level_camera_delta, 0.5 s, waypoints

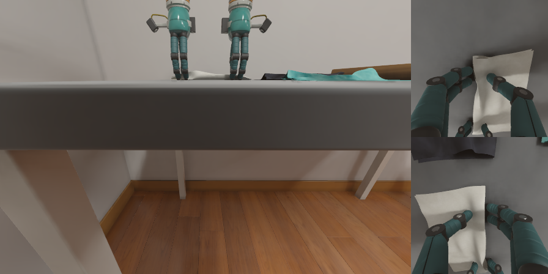R 89 -14 457, 0 100 3, 1 3 -100, 25, tips 0 -21 146, 12 21 147, -12 21 147. L -68 -15 454, 1 100 3, -1 -3 100, 25, tips 0 21 146, 12 -20 146, -12 -21 147. Base. Head 0 23. Camera 3, 0 39 92, 100 0 0

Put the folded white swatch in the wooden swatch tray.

R500500501500500500482t500510500i500491500m500491500 L500501501500499500482t500490500i500509500m500509500 B500500500 E497499
